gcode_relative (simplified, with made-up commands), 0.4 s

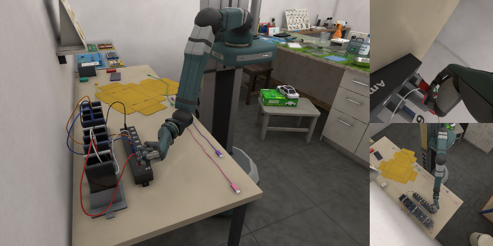R 477 -626 95, -2 -99 -12, 100 -2 -1, 0, tips 17 38 107, 19 52 109, 7 45 63. Base. Camera 1051 -694 556, -79 33 -51, 38 92 0

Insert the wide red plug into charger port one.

G91 G1 X0.0 Y-1.0 Z-3.5
M100 (thumb) -1.5 -6.5 6.2
M100 (index) -1.6 5.2 6.3
M100 (middle) 0.0 1.0 -0.9
